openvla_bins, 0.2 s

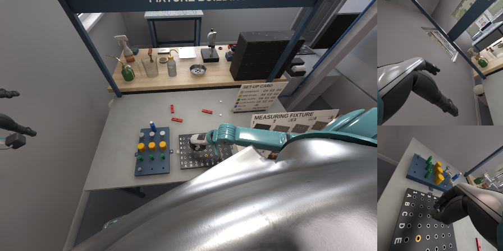R 43 120 670, 0 56 83, -91 -35 23, 9, tips 15 34 124, 24 57 126, 6 58 126. L -462 -33 354, -27 6 96, 39 92 6, 96, tips 15 12 123, 21 -106 124, 4 -106 125. Base. Head -28 56. Camera 721, 0 -56 -83

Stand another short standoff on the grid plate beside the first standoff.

154 124 139 128 129 130 0 128 128 128 128 128 128 128 128 128 128 128 128 128 128 128 255 128 128 128 128 128 128 128 128 128 128 128 128 128 128
